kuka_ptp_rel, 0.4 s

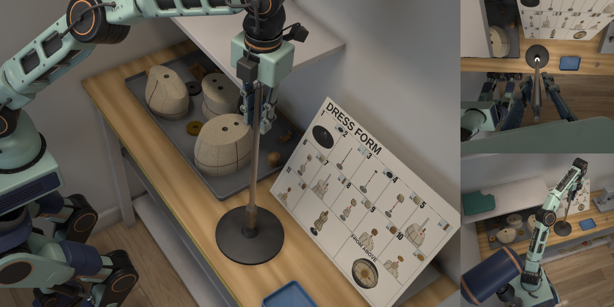R joints 31 45 -50 35 35 109 105, 426 -429 407, 0 0 -100, 28 -96 0, 26. Torso joints 311. Base. Camera -49 -1024 1168, 38 54 -75, 83 -56 1

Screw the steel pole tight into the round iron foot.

PTP_REL {A1 1.51, A2 -1.60, A3 7.22, A4 0.52, A5 -5.67, A6 -1.33, A7 -43.62}
